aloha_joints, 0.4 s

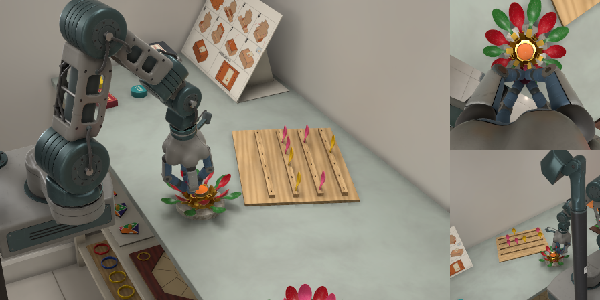R joints 94 -105 8 136 -5 28 118, 346 -79 94, 13 10 -99, -23 -96 -13, 4, tips 0 -11 155, 11 0 154, 0 13 155, -13 0 155. Torso joints 584. Base. Camera -285 -1374 1085, 42 74 -53, 88 -48 1
[1.637, -1.832, 0.137, 2.369, -0.088, 0.488, 2.054, 0.03, 0.000, -0.011, 0.155, 0.011, 0.000, 0.154, 0.000, 0.013, 0.155, -0.013, 0.000, 0.155, 0.584, 0.000, 0.000, 0.000]

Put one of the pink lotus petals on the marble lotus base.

[1.625, -1.825, 0.176, 2.370, -0.086, 0.450, 2.054, 0.00, 0.000, 0.000, 0.149, -0.007, 0.000, 0.143, 0.000, -0.007, 0.143, 0.007, 0.000, 0.143, 0.584, 0.000, 0.000, 0.000]
